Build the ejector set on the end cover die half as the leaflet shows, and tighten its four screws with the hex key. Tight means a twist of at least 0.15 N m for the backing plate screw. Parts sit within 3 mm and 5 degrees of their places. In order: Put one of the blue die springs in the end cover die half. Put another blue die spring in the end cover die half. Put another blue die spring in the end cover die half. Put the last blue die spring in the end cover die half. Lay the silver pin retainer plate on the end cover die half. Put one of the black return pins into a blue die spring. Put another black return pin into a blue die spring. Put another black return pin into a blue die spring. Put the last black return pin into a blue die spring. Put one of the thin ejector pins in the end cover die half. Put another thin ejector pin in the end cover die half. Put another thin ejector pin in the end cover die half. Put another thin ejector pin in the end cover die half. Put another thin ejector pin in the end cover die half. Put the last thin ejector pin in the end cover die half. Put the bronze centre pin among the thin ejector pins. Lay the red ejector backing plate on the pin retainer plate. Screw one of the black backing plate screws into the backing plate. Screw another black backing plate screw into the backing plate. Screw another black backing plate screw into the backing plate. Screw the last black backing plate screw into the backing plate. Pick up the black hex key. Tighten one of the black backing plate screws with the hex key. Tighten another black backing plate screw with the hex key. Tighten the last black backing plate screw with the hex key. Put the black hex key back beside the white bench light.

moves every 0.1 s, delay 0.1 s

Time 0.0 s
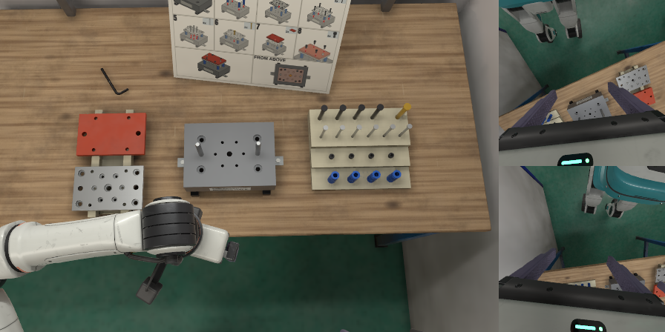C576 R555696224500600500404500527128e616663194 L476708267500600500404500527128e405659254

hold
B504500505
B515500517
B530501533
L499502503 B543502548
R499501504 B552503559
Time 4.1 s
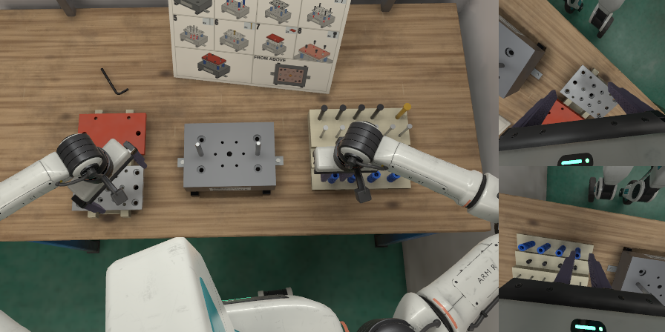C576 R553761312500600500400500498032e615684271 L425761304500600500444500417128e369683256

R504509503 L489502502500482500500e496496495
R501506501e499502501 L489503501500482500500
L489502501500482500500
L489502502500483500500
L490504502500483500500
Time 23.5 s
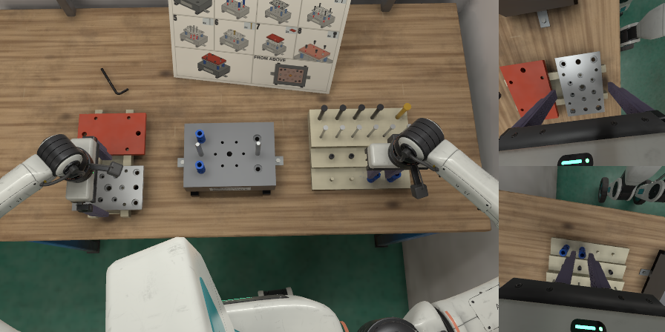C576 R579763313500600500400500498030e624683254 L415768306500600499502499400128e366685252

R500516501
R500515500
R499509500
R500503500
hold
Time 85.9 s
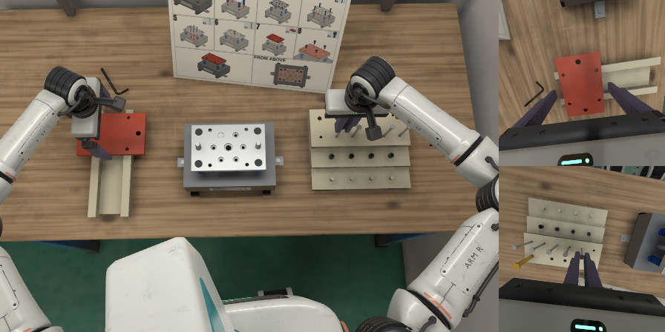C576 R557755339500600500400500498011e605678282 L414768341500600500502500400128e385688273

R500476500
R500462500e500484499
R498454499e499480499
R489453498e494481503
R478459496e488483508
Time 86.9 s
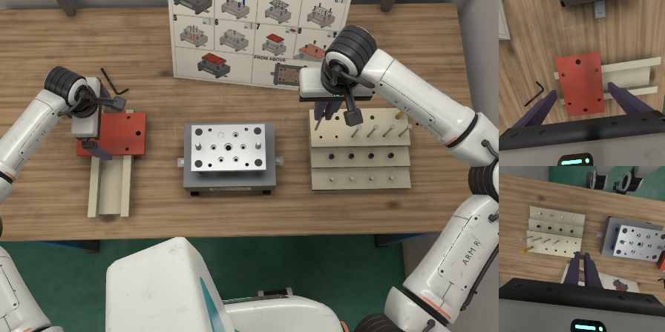C576 R534723334501600500400501498011e592664290 L414768341500600500502500400128e385688273

R451485491e466486514
R451485491
R450486490
R450492490
R449499490
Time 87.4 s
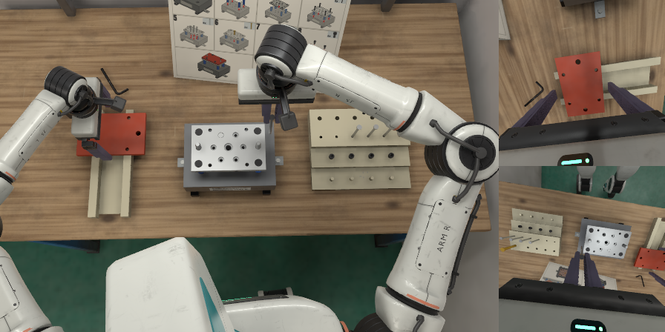C576 R507715329501600500400501498011e572658298 L414768341500600500502500400128e385688273

R449504490
R451506491
R462512493
R475518495
R488516498
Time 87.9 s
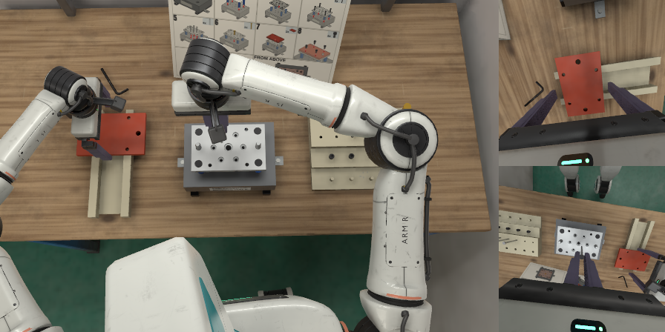C576 R483719325501600500400501498011e553660301 L414768341500600500502500400128e385688273

R496511499
R499507500
hold
R500501500
R500501500
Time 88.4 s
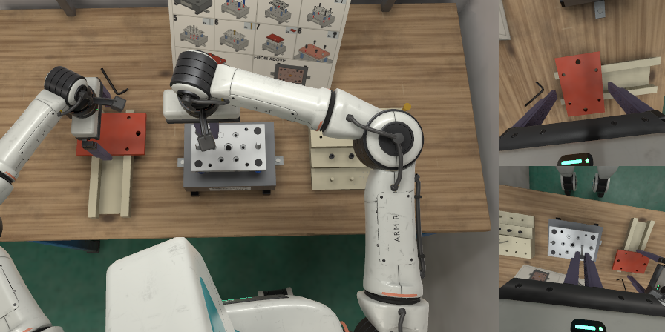C576 R481724324500600500400500498011e552661301 L414768341500600500502500400128e385688273

hold
hold
hold
R501503500
R501506500
R500509500
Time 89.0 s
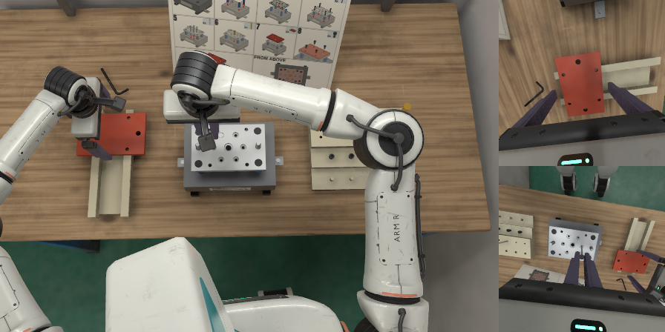C576 R481725325500600500400500498011e552662301 L414768341500600500502500400128e385688273

R500511500
R500516500e501504501
R500519500
R500521500
R500521500
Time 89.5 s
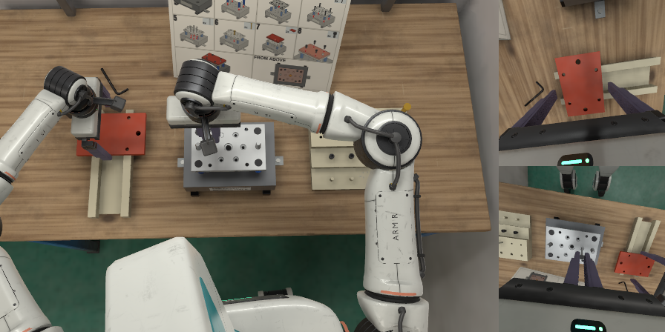C576 R481733325500600500400500498011e553666302 L414768341500600500502500400128e385688273

R500517500
R500513500
R500514500
R500516500
R500517500
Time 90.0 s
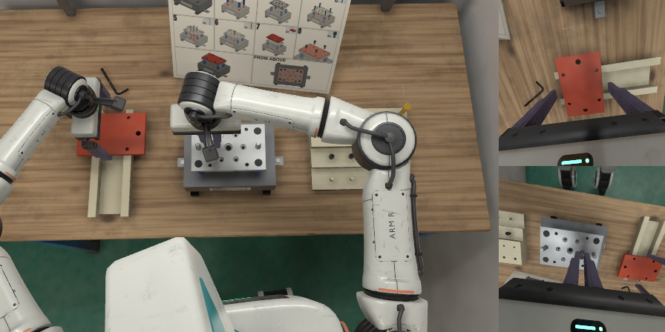C576 R481742325500600500400500498011e553670303 L414768341500600500502500400128e385688273

R500516500
R500510500
hold
hold
hold
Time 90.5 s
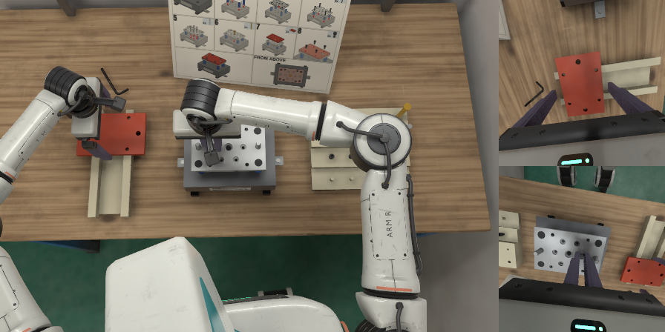C576 R481748325500600500400500498011e553672303 L414768341500600500502500400128e385688273

R500500500500500500508
hold
hold
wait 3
R500494500
R500483500
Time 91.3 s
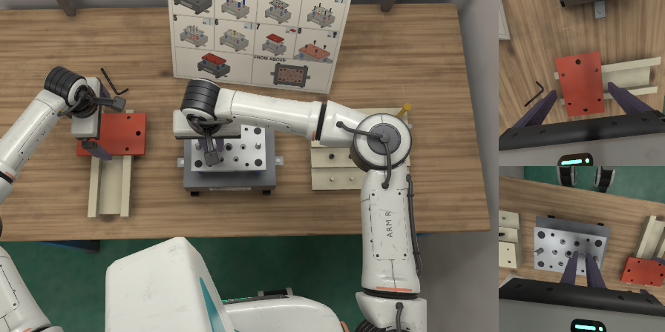C576 R481747325500600500400500498019e553672303 L414768341500600500502500400128e385688273

R510477501500500500504
R526478504
R540485507
R548493508
R551500509
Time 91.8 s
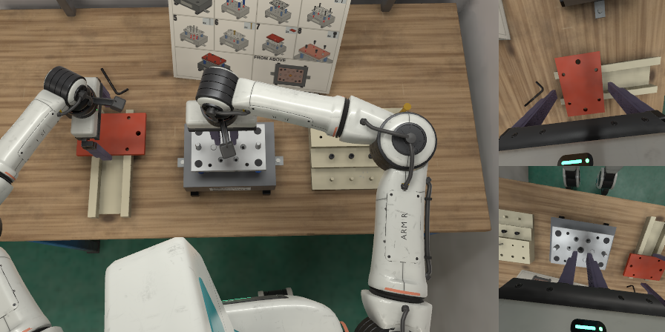C576 R494738327500600500400500498023e567668301 L414768341500600500502500400128e385688273

R552502509
R552503509e541500486
R552504509e539500484
R552505509
R552507509
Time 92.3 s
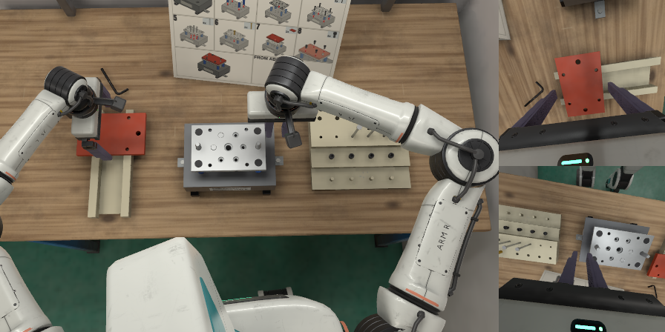C576 R525739332500600500400500498023e590669293 L414768341500600500502500400128e385688273

R551508508
R551508508
R551508509
R552508509
R548509508e520503482
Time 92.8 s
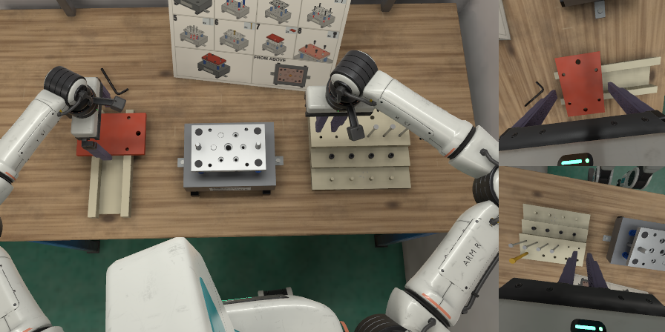C576 R550743336500600500400500498023e605673282 L414768341500600500502500400128e385688273

R543511507e516502484
R531512506
R517512503
R505510501
R501507501
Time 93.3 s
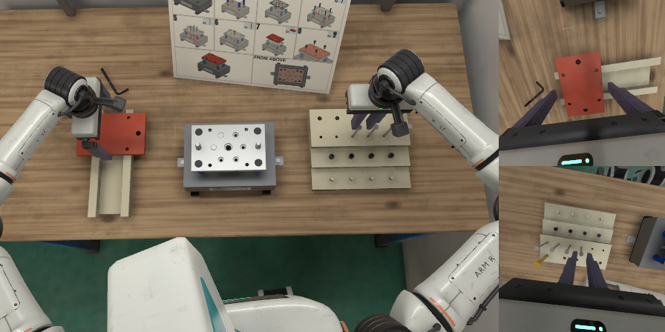C576 R567750338500600500400500498023e610675277 L414768341500600500502500400128e385688273

hold
R500501500
hold
hold
R499508500
R499515501500500500486
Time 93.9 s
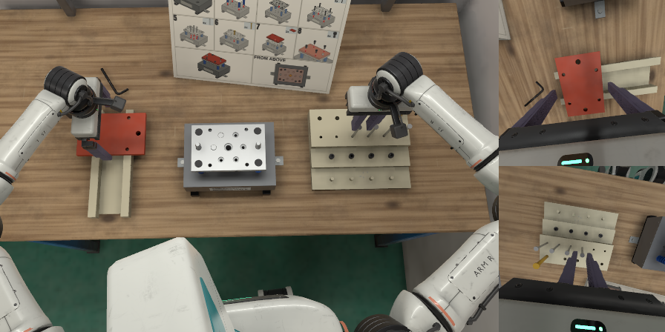C576 R567752339500600500400500498023e610676277 L414768341500600500502500400128e385688273

R499512501
hold
hold
R500498500
R500488500
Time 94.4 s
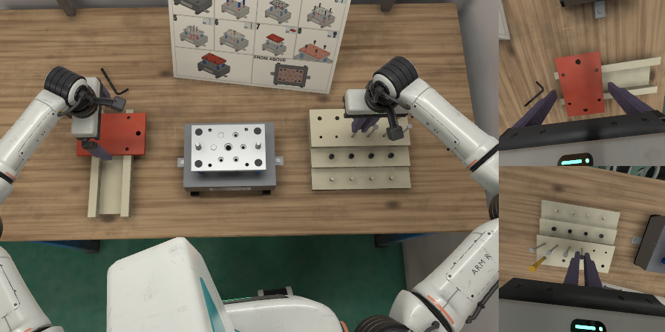C576 R567755339500600500400500498011e610677278 L414768341500600500502500400128e385688273

R500475500
R500460500
R498451500
R487453497
R473461492
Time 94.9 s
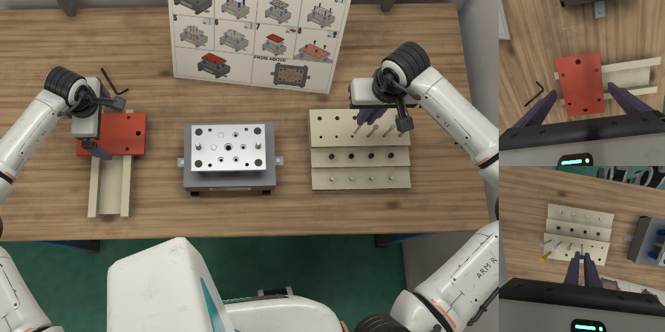C576 R566736339500600500400500498011e609671278 L414768341500600500502500400128e385688273

R460472489e485483512
R452481487
R449486486
R449487486
R449486486
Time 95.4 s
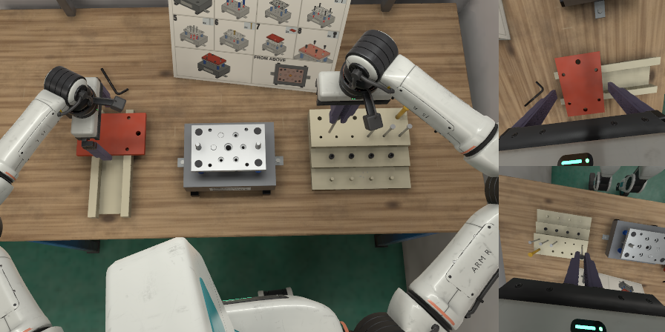C576 R542724332501600500400501498011e598664286 L414768341500600500502500400128e385688273

R449485486
R448485486e467485515
R449486486
R449490486
R448495486
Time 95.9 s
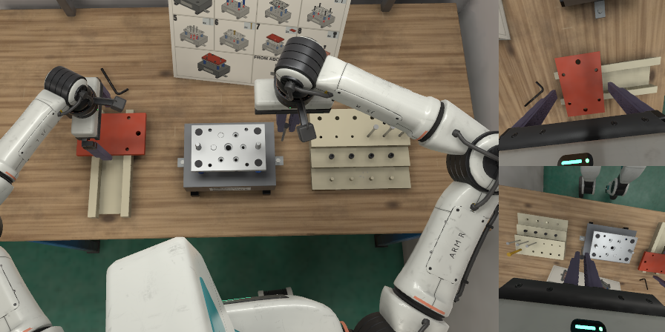C576 R514716325501600500400501498011e580657295 L414768341500600500502500400128e385688273

R447500486
R449505486
R458512488e466500506
R469517491e475502504
R483516496
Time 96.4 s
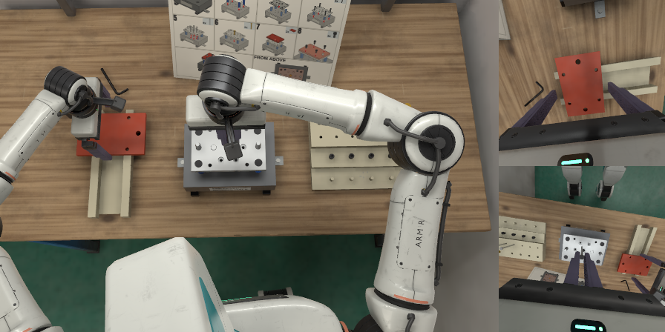C576 R488719318501600500400501498011e559656299 L414768341500600500502500400128e385688273

R494513499
R499508500
R500504500500500501500
R500502500
hold
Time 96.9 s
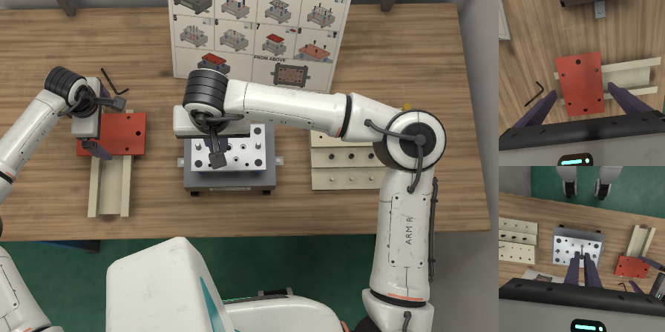C576 R485724317500600500400500498011e559658300 L414768341500600500502500400128e385688273

hold
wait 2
R500503500
R500506500
R501509500
R500511500
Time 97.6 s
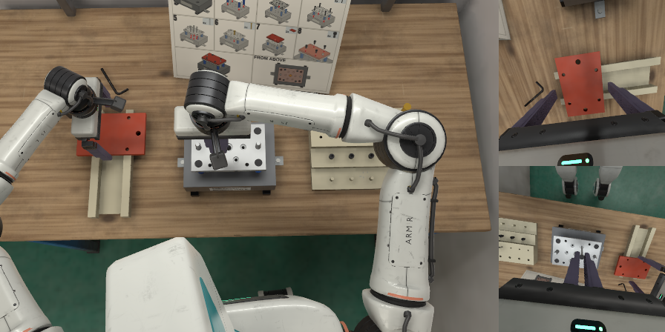C576 R485726317500600500400500498011e559659300 L414768341500600500502500400128e385688273

R500515500
R500519500
R500522500
R500521500
R500517499
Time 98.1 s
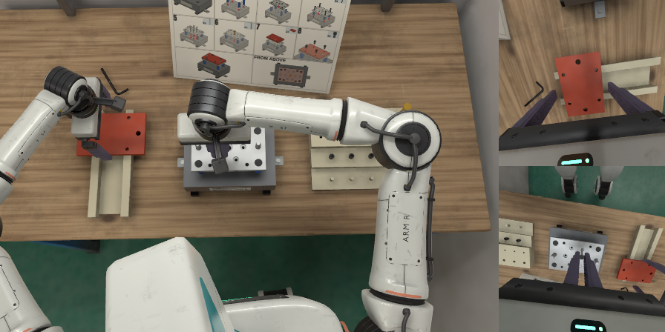C576 R485735317500600500400500498011e559664301 L414768341500600500502500400128e385688273

R500514500
R500514500
R500515500
R500517500
R500517500
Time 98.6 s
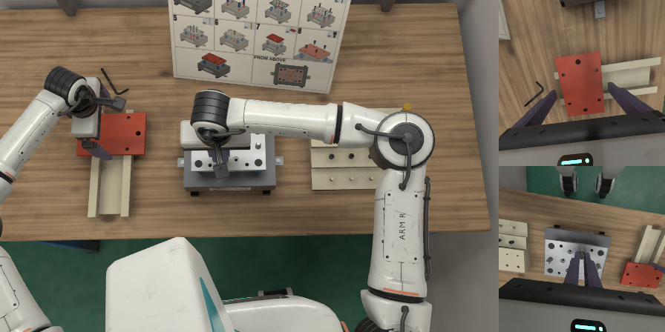C576 R485744317500600500400500498011e559669302 L414768341500600500502500400128e385688273

R500511500
hold
hold
hold
R500500500500500500508
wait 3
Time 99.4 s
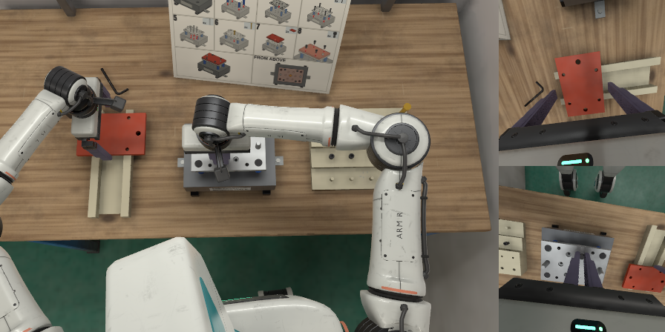C576 R485748317500600500400500498017e559670302 L414768341500600500502500400128e385688273

hold
hold
R502494500500500500504
R507484501
R519479505
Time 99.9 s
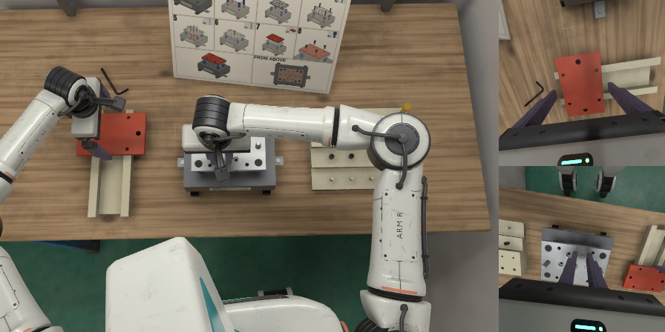C576 R486746317500600500400500498023e560669302 L414768341500600500502500400128e385688273

R535480509
R546486511e539491491
R552493512
R553498513
R553501513
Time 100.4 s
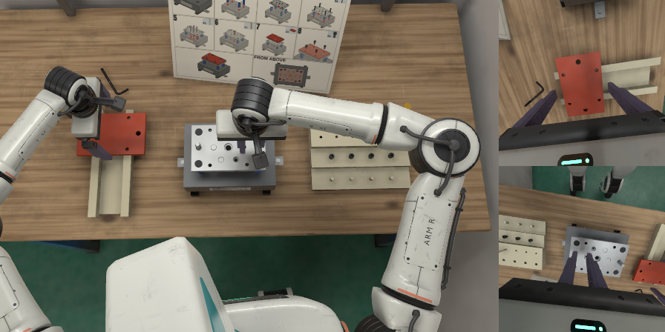C576 R511738323499600500400499498023e582666296 L414768341500600500502500400128e385688273

R552503513
R552505513
R552506512
R552507512e530503479
R552507513
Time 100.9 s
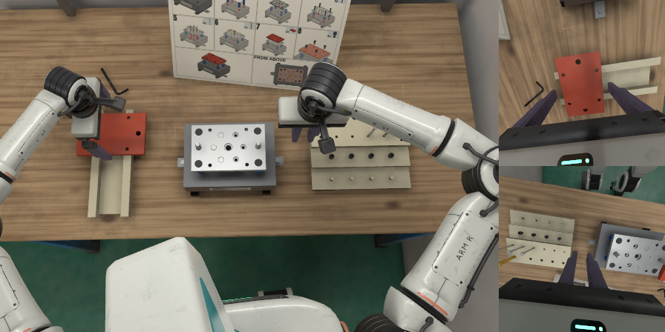C576 R537741329499600500400499498023e601669286 L414768341500600500502500400128e385688273

R552507513
R552507513
R552507513
R550508512
R545509511
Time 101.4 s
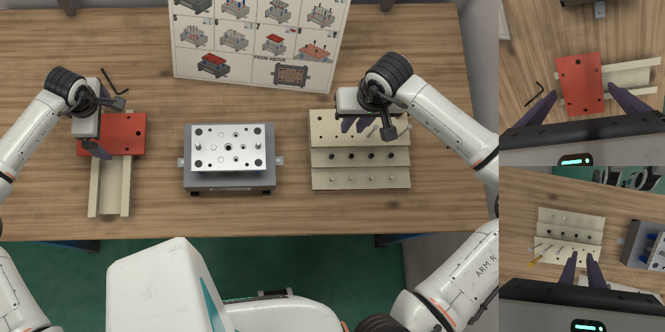C576 R568745336499600500400499498023e612673275 L414768341500600500502500400128e385688273

R533511508
R518513504
R506511502
R501506501
R500503500
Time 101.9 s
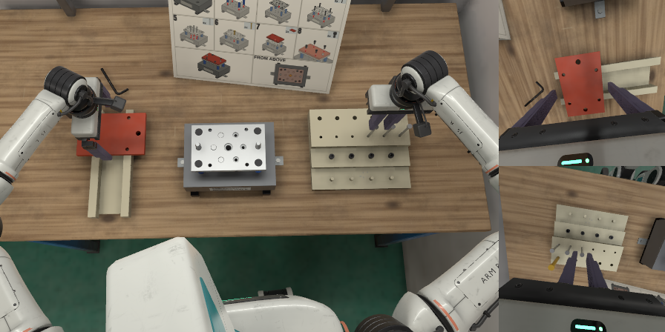C576 R577750339499600500400499498023e613675273 L414768341500600500502500400128e385688273

hold
R500501500
hold
hold
R499508500e499498501
R498514501500500500486
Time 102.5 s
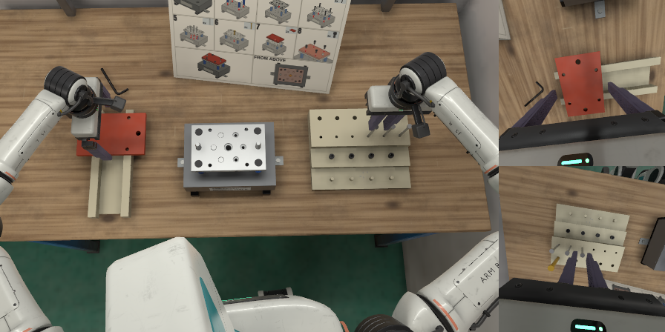C576 R577751339500600500400500498023e613675273 L414768341500600500502500400128e385688273

R499511501
hold
hold
hold
hold
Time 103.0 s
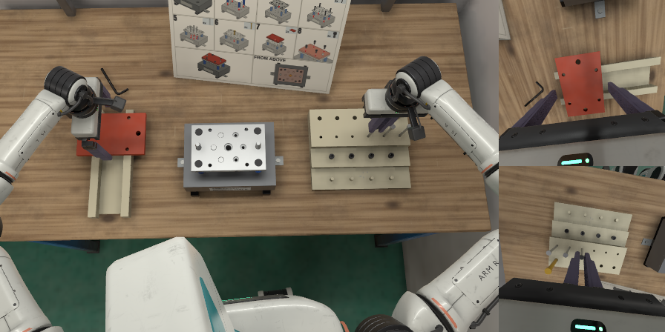C576 R577755339500600500400500498011e613676274 L414768341500600500502500400128e385688273

R500498500
R500488500
R500475500
R500461500
R498453500
R486455499
